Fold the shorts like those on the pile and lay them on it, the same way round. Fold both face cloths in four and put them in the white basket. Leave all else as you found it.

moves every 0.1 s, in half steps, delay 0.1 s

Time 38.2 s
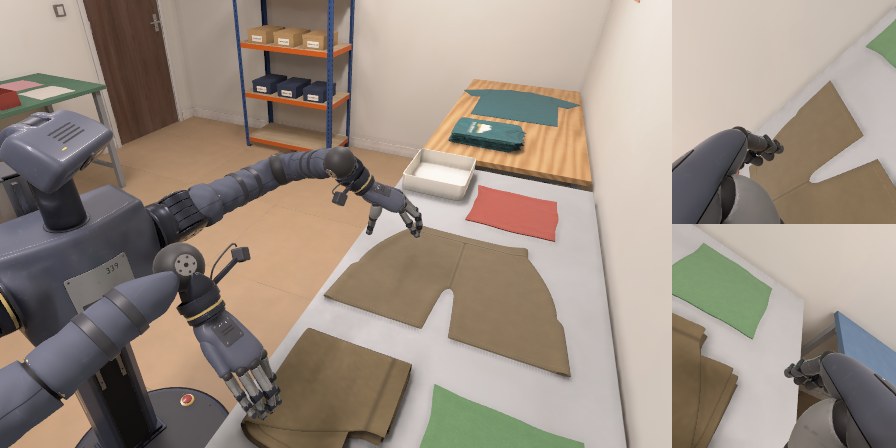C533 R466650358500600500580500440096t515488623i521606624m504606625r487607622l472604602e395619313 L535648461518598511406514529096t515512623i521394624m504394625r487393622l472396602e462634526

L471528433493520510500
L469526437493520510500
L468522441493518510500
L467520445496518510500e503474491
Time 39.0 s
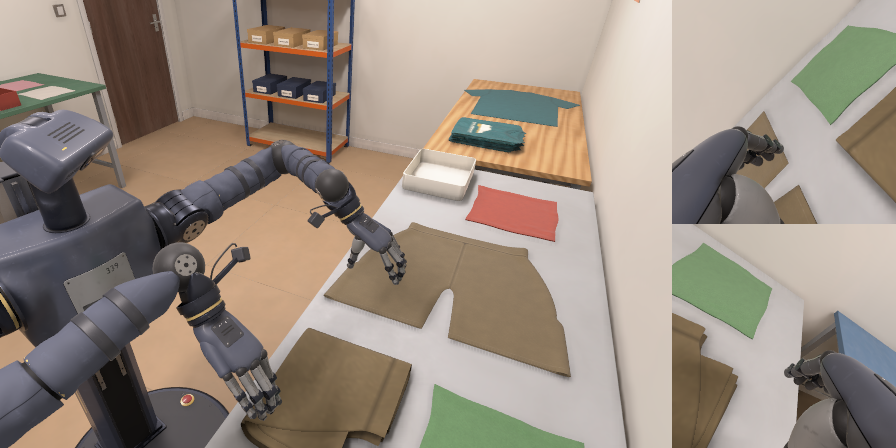C533 R466650358500600500580500440096t515488623i521606624m504606625r487607622l472604602e394619313 L521658437506600501415505552096t515512623i521394624m504394625r487393622l472396602e464622522

L477512472499510507500
L480510475500510506500
L480508478499508504500
L483506483499506504500
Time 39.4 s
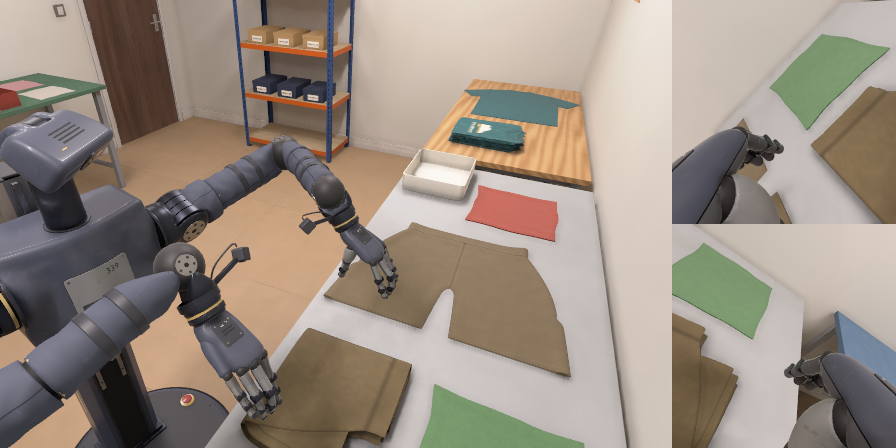C533 R466650358500600500580500440096t515488623i521606624m504606625r487607622l472604602e395619313 L516660431502600500418501558096t515512623i521394624m504394625r487393622l472396602e465619520

L489504489500504503500
L491502492500504503500
hold
L499500499
